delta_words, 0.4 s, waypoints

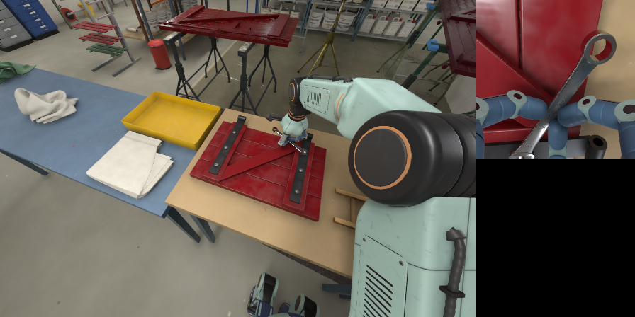R 208 524 470, 8 99 14, 72 -16 67, 10, tips 0 -18 132, 8 7 129, -8 7 130. Base. Camera 582, 0 81 58, 100 0 0

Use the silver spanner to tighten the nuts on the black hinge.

R right 9 away 6 cw 7 close 10t500504498i499497499m500497498 B500500500
